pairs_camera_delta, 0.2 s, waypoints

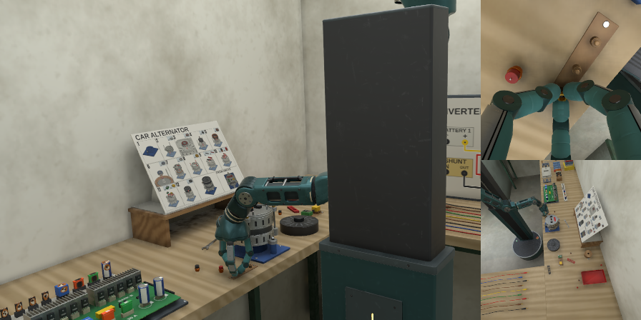R -14 305 1318, 7 98 17, 75 7 -65, 5, tips 0 -9 152, 10 6 152, -10 6 152. Base. Camera 552, -6 -98 -18

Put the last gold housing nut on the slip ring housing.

position x=+0 y=-6 z=-1 grip=-5 thumb thumb_x=+0 thumb_y=+9 thumb_z=-4 index index_x=-11 index_y=-6 index_z=-6 middle middle_x=+11 middle_y=-6 middle_z=-6 | base forward=+0 left=+0 turn_left=+0.0
